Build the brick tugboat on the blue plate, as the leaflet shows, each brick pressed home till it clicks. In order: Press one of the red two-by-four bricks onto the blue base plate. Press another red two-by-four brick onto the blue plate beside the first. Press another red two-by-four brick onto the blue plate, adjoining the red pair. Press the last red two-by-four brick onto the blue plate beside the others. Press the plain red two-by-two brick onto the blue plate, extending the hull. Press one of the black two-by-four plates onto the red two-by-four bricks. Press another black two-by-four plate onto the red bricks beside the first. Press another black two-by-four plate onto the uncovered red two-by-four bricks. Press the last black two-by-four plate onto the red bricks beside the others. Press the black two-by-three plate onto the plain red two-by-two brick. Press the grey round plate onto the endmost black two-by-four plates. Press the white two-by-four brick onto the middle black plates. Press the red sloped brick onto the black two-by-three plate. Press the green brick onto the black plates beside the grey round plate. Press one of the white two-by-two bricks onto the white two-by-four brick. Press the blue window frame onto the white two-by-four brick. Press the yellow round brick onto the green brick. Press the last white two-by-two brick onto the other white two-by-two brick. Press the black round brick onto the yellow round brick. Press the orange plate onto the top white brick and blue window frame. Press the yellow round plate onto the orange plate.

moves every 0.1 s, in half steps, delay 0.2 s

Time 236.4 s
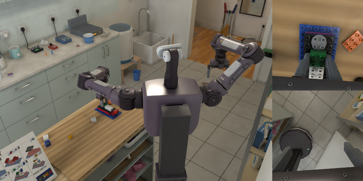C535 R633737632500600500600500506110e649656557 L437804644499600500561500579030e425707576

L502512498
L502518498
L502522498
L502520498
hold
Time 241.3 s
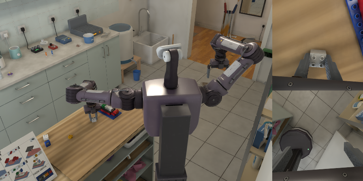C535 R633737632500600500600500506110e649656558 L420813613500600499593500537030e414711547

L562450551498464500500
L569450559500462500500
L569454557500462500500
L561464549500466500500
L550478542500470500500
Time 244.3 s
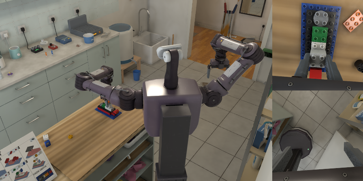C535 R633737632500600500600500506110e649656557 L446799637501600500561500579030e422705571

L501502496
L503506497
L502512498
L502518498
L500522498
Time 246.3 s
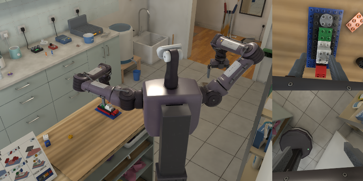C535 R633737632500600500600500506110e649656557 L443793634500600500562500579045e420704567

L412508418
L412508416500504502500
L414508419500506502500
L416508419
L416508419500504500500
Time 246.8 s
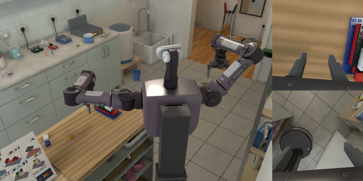C535 R633736632500600500600500506110e649656557 L420794613500600500565500576045e413710541

L414508417500504500500
L412508416500504500500e507500444
Re501498506 L414508417500506502500e508482457
Re501502506 L414508417e508472465
Re499504504 L414506419500504500500e506468475
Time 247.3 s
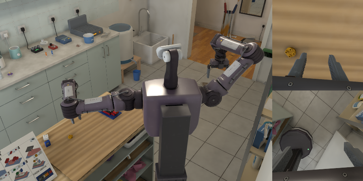C535 R633736632500600500600500506110e649656558 L393796588500600500569499573045e414714520

L416506419500504500500e505464487
L416506419500504502500e503466495
L417506422500504502500e501474504
L424508427500504500500e498494510
L438510439500504500500e496502518
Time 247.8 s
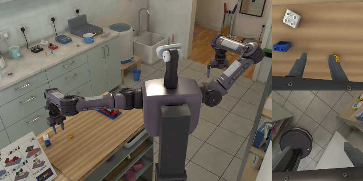C535 R633737632500600500600500506110e650656558 L369799565500600500572500570045e416705514

L451510452e494504515
L469510466500502502500
L482506481
L494504490
hold
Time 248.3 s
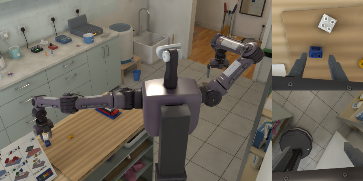C535 R633736632500600500600500506110e649656558 L354802552500600500574500568045e415705517

hold
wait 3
L504498499
hold
hold
hold
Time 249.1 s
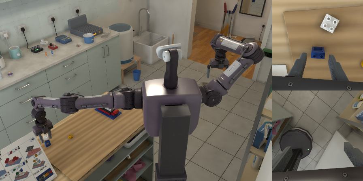C535 R633737632500600500600500506110e650656558 L354802552500600500573500568045e415705518

L504516499500498500500
L504530499500496500500
L502526498
L502514498500498500460
L502506498500498500460
L502502498502500500460
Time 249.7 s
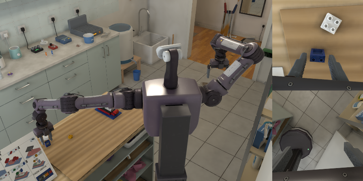C535 R633737632500600500600500506110e650656558 L354807552500600500572500569045e414706519

hold
hold
L502498498500500500465
hold
hold
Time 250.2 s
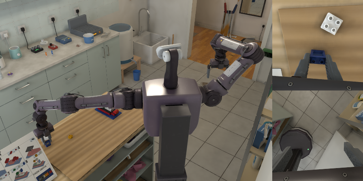C535 R633737632500600500600500506110e650656558 L354809552500600500572500569031e414706519

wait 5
Le501496506
Le500486510
hold
Le500486510
hold
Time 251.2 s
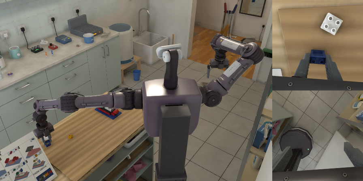C535 R633737632500600500600500506110e649656558 L354809552500600500572500569031e414705520

Le500488510
Le499486512
L503498497e501482515
Le501482513
Le501484515
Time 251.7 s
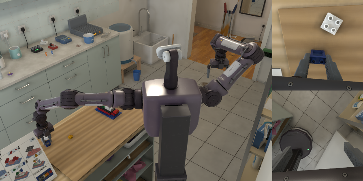C535 R633736632500600500600500506110e649656558 L354809552500600500572500569031e414701523

hold
Le501488515
hold
Le501488515
Le501484521
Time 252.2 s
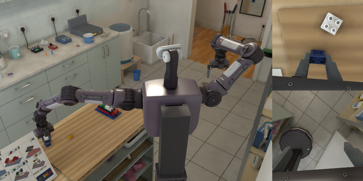C535 R633737632500600500600500506110e649656558 L354809552500600500572500570031e414696526

Le501484521
L504494501
L511476507e506474508
L527464518
L553468537500498500500
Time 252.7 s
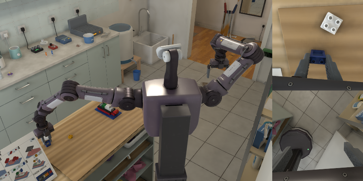C535 R633736632500600500600500506110e649656558 L355808552500600500572500569031e415692530

L573476556500496500500
L583480566500496500500
L588480571
L590480572500496500500
L590480572
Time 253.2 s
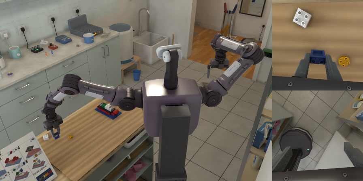C535 R633737632500600500600500506110e649656558 L370801564500600500570500571031e418682529

L592480572500496498500
L593480570
L593480570500496500500
L590480572500496500500
L590480572500496498500
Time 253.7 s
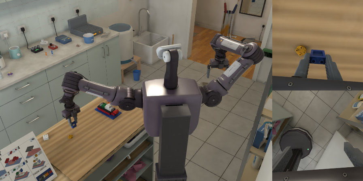C535 R633737632500600500600500506110e649656558 L392796583500600500568500573031e419680530

L589480570e486538536
L583482566500498500500e491530549
L579482565500496500500e500512562
L583480568e515484577
L588478571502496500500
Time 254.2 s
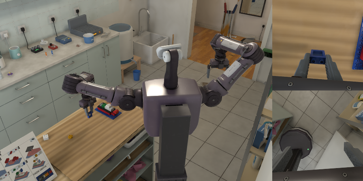C535 R633737632500600500600500506110e649656558 L416791603500600500566500575031e416688539

L589480570
L584482564502498498500
L570490553
L554500541500498498500
L538506529
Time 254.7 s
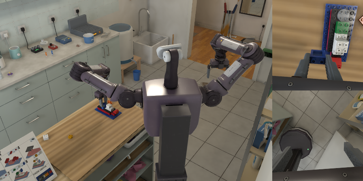C535 R633737632500600500600500506110e649656558 L441786624499600500563501578031e424680560

L524508520
L514506511
L507502504
hold
L500498500
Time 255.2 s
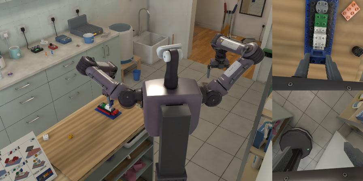C535 R633737632500600500600500506110e650656558 L451788632500600500562500578031e430679571

hold
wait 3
L499498496
L497498495
hold
hold
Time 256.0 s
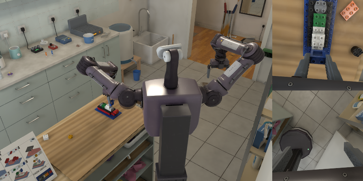C535 R633737632500600500600500506110e650656558 L452788632500600500562500578031e430679571

hold
L498508500500498500500
L498518500
L500522500
L500520498
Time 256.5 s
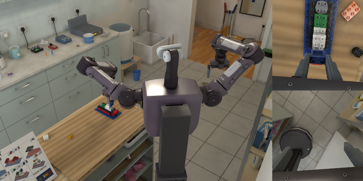C535 R633737632500600500600500506110e650656558 L451789632500600500561500579031e430680571

L500518498
L500516498
L500508500
L500502500
L498500500
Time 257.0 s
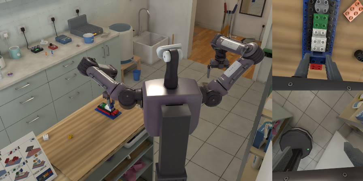C535 R633737632500600500600500506110e649656558 L451795633500600500561500579031e430682574

L498500502
L496500499
L497500497
L497500495
L497502493
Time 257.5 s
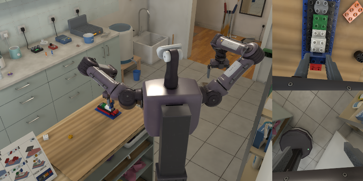C535 R633737632500600500600500506110e650656558 L451795633500600500561500579031e431682574

L499502494
L501500494
L503500495
L505500497
L502500500
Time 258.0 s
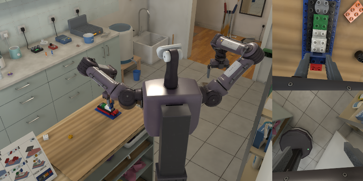C535 R633737632500600500600500506110e650656558 L451795633500600500561500579031e430682574

hold
L498506500
L498512500
L498516500
L498520500
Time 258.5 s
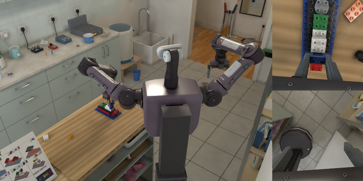C535 R633737632500600500600500506110e650656558 L451795633500600499561500579031e431682574

hold
hold
hold
hold
L498510498500498500510
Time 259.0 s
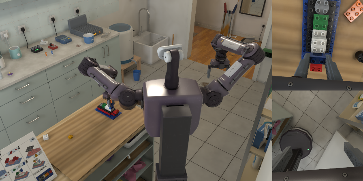C535 R634737631500600500600500506110e649656558 L451796633500600500561500579031e431683575

L498500498500498500511
L500498498
hold
hold
L501492496
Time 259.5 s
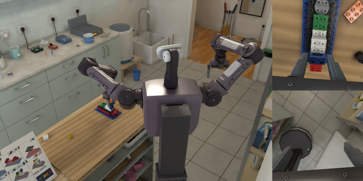C535 R633737632500600500600500506110e649656558 L451796633500600500561500579040e431682575

L498480498
L498466498
L500468498
L500478498
L500488498
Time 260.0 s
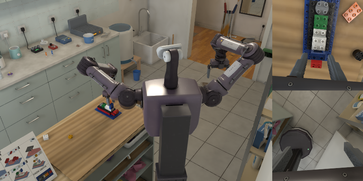C535 R633737632500600500600500506110e650656558 L451791633500600500561500580042e430681573

hold
hold
hold
L499498496 B501499500
L497498493 B502498500
L495500493 B503498500
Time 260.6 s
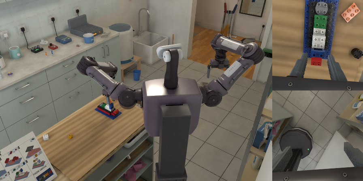C535 R633737632500600500600500506110e649656558 L451789633500600500561500580042e430679572

L494500490 B504497500
L491498488 B505495500
L489498485 B506494500
L490498481 B507494500
L488498481 B508493500
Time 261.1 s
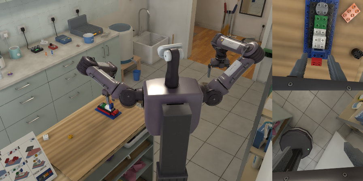C535 R635737634500600500600500506110e651656560 L451789633500600500561500579042e431679572

L485500478 B509492500
L485500478 B510491500
L485498476 B510491500
L483498476 B510490500
L482498473 B511490500
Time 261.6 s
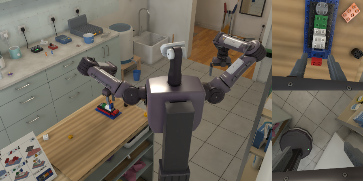C535 R639737639500600500600500506110e655656564 L451789633500600500561500580042e431680571

L482498471e483514474 B512490500
L480500473 B512490500
L479500475 B512489500
L482498473 B512489500
L482498471 B512489500
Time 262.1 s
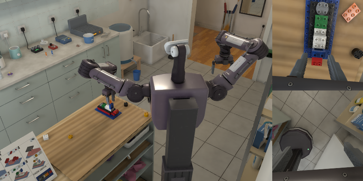C535 R644737646500600500600500506110e660656571 L451789633500600500561500580042e432683570

L480498471 B512489500
L482498473 B512490500
L481498475 B511490500
L481500475 B510490500
L485500476 B510491500
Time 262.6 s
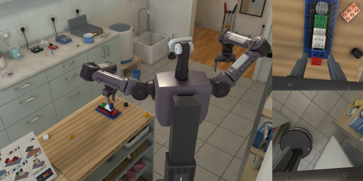C535 R650737653500600500600500506110e666656578 L451789633500600500561500579042e434687568

L487498476 B509492500
L486498478 B508493500
L486498480 B508493500
L488498483 B507494500
L491498486 B506495500
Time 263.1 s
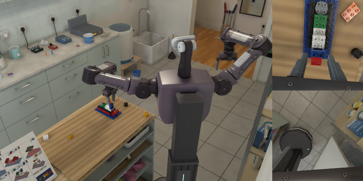C535 R654737658500600500600500506110e670656584 L451789633500600500561500580042e436692566

L493498486 B504496500
L494498488 B503497500
L496498491 B502498500
B502499500
L499498496
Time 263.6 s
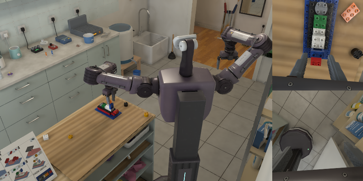C535 R656737661500600500600500506110e672656587 L451789633500600500561500580042e438692565

hold
hold
hold
L524498493e503490507
L549502491500502500504e505484515
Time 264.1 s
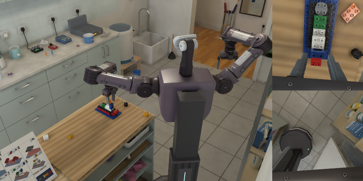C535 R656737662500600500600500506110e673656587 L451789633500600500561500580042e438691566

L574508488500504500500e503492523
L593516488500504500500e501500533
L604522485500506500500e508492553
L610524486500506500500
L614524485500506500500
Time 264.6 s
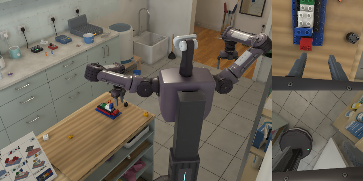C535 R656737661500600500600500506110e673656587 L469792631499600500563500578046e439690571

L617526484500506498500
L610524484500504498500
L602522486500504498500
L587520489500504498500
L568516491500504498500
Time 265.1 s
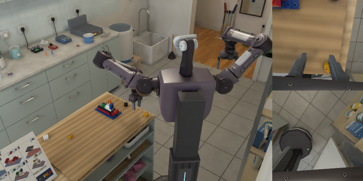C535 R656737662500600500600500506110e673656587 L500799627499600500567501574046e449683596

L545510492
L526506496
L511502498
hold
L498498498
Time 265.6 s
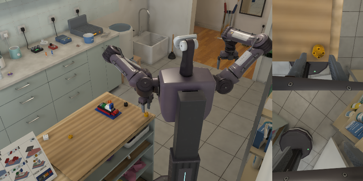C535 R657737661500600500600500506110e673656587 L514802626500600500568500573046e461682612

hold
L498500498500504500500
L498500498500514500500
L498500498500526500500
L500498498502536500500
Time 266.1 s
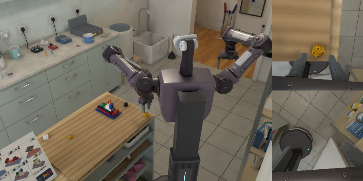C535 R657737661500600500600500506110e673656587 L514802626500600500569500572046e461682613

L500498498502544500500
L500500498500554500500e498508502
L500502500500558500500e493518503
L500514500500550500500
L500528498500540500500
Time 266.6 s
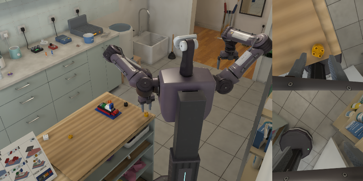C535 R657737661500600500600500506110e673656587 L515803626500600500593500536046e462682613

L498538498500524500500
L498540500
L498530498
L498516498502500500460
L498508498502500500460
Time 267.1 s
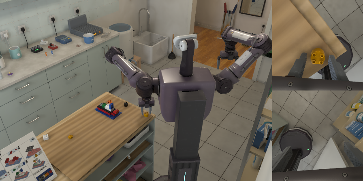C535 R657737662500600500600500506110e673656587 L515811626500600500599500512046e464687618

L500504498500500500460
hold
L500498498500500500460
L498498498500500500469
hold
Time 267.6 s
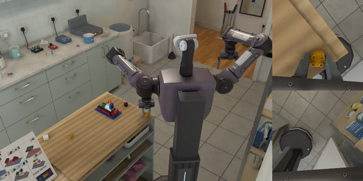C535 R657737661500600500600500506110e673656587 L515813626500600500599500512031e465689619

hold
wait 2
L487482501500496500500e482494481
L472464506500490500500
L444460510500484500500
L417462514500478500500
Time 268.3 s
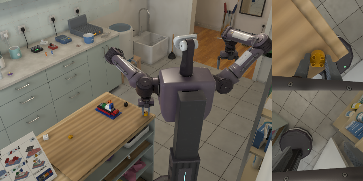C535 R657737662500600500600500506110e673656587 L513810627500600500599500514030e463688618

L401460518500472500500
L397456521500470500500
L395456521500470500500
L394456523500470502500
L394456523500470502500
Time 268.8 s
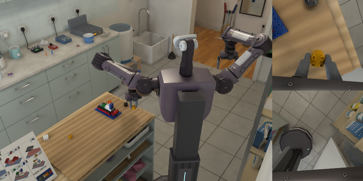C535 R656737661500600500600500506110e673656587 L492800631500600500594499535030e447684593

L394456523500470502500e480520444
L392460523500470502500
L391468520500470502500
L397486520500470502500
L405508519499472504500
